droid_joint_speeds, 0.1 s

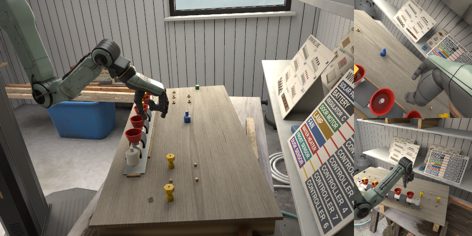R joints 40 6 118 19 -91 -26, 499 -238 861, 0 1 -100, 99 -13 0, 28, tips 19 24 148, 20 88 150, 8 53 89, -14 48 79. Torso joints 620. Base. Camera 396 -1098 1264, 19 88 -44, 97 -24 -7

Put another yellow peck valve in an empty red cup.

[0.40, 0.46, -0.77, 0.55, -0.11, -1.00, 0.76, 0.000, 0.000, 0.000, 0.000, 0.000, 0.000, 0.000, 0.000, 0.000, 0.000, 0.000, 0.000, 0.000, 0.000, 0.000, 0.00]
